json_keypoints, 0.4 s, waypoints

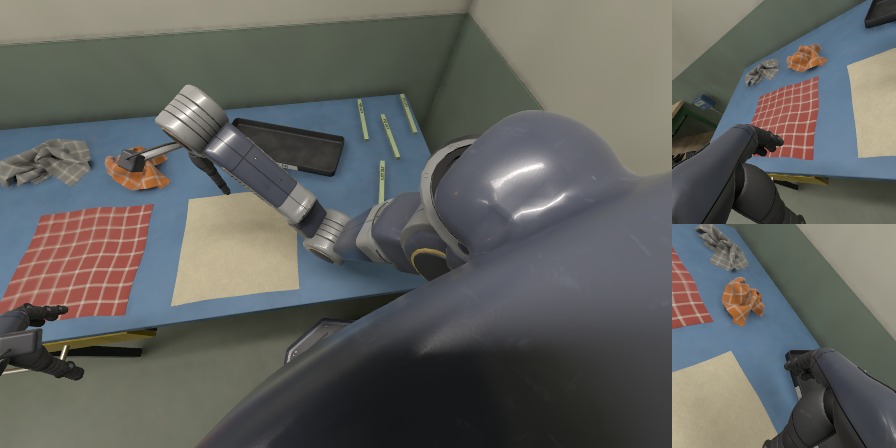R 537 -68 1031, 0 0 -100, 100 -7 0, 96, tips 15 -11 123, 21 106 124, 4 106 125, -13 106 122, -28 103 103. L 383 281 1024, 0 0 -100, -100 0 0, 96, tips 15 12 123, 21 -106 124, 4 -106 125, -13 -107 122, -28 -104 102. Base. Head -40 62. Camera 82 -39 1477, 36 -30 -88, -64 -77 0
{"right": {"points": [536.7, -68.1, 1151.0, 478.7, -64.1, 1031.1, 594.4, -72.6, 1030.9], "thumb": [15.0, -11.1, 123.3], "index": [21.1, 105.6, 124.3], "middle": [4.0, 106.3, 125.3], "ring": [-12.5, 106.0, 121.7], "little": [-28.0, 103.3, 102.6]}, "left": {"points": [383.3, 281.2, 1143.8, 325.0, 280.8, 1023.9, 441.0, 280.8, 1023.6], "thumb": [15.0, 12.0, 123.1], "index": [21.1, -105.7, 124.2], "middle": [4.0, -106.2, 125.3], "ring": [-12.5, -106.9, 121.5], "little": [-28.2, -104.4, 102.2]}, "base": [0.0, 0.0, 0.000], "head": [-0.698, 1.083]}

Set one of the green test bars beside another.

{"right": {"points": [525.8, -137.5, 1144.2, 472.5, -117.5, 1023.9, 581.1, -155.4, 1024.5], "thumb": [15.0, -9.4, 124.4], "index": [21.1, 102.0, 125.5], "middle": [4.0, 102.9, 125.3], "ring": [-12.5, 102.3, 121.7], "little": [-28.1, 101.4, 103.9]}, "left": {"points": [383.1, 280.1, 1144.0, 324.9, 279.9, 1024.1, 440.9, 279.9, 1023.9]}, "base": [-0.1, 0.1, 0.000]}
